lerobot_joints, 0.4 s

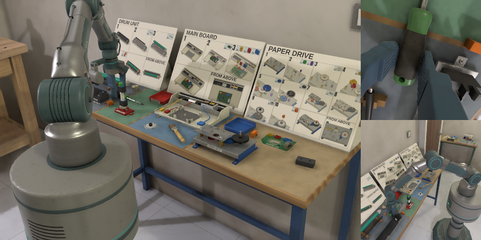R joints -18 57 74 0 49 -49, 673 216 19, 1 1 -100, -92 39 0, 33. Torso joints 219. Base. Camera -819 -651 741, 83 31 -46, 32 -94 -6
{"j1.pos": -18.4, "j2.pos": 56.9, "j3.pos": 73.6, "j4.pos": 0.5, "j5.pos": 48.7, "j6.pos": -49.1, "grip.pos": 36, "t1.pos": 219.4, "forward.pos": 0.0, "left.pos": 0.0, "turn_left.pos": 0.0}

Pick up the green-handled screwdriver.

{"j1.pos": -15.9, "j2.pos": 51.8, "j3.pos": 80.4, "j4.pos": 9.1, "j5.pos": 42.6, "j6.pos": -57.8, "grip.pos": 20, "t1.pos": 219.4, "forward.pos": 0.1, "left.pos": 0.2, "turn_left.pos": 0.0}
